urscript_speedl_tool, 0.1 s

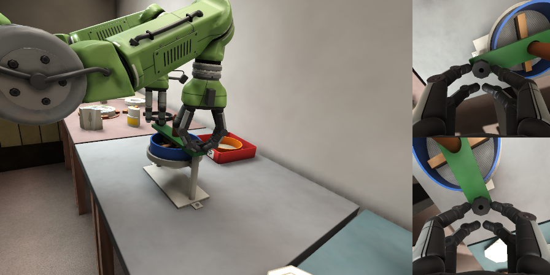R 5 191 463, 0 100 0, 97 0 26, 33, tips 18 -25 147, 18 24 146, -18 10 141, -18 -9 142. L -133 190 634, 0 100 0, 24 0 -97, 33, tips 18 24 146, 18 -24 147, -18 -9 142, -18 9 142. Base. Camera 355, 4 34 94, 99 -11 0

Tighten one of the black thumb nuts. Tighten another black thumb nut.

speedl(in_tool([0.004, 0.034, -0.003, 0.00, 0.00, -1.98]), a=5) # right
rq_move(168) # right
set_thumb([0.000, 0.000, 0.000]) # right
set_index([0.000, 0.000, 0.000]) # right
set_middle([0.000, 0.039, 0.012]) # right
set_ring([0.000, -0.044, 0.012]) # right
speedl(in_tool([0.005, 0.030, -0.003, 0.00, -0.01, -1.85]), a=5) # left
rq_move(165) # left
set_thumb([0.000, 0.000, 0.000]) # left
set_index([0.000, 0.000, 0.000]) # left
set_middle([0.000, -0.044, 0.016]) # left
set_ring([0.000, 0.044, 0.016]) # left
set_base([0.000, 0.000, 0.00])
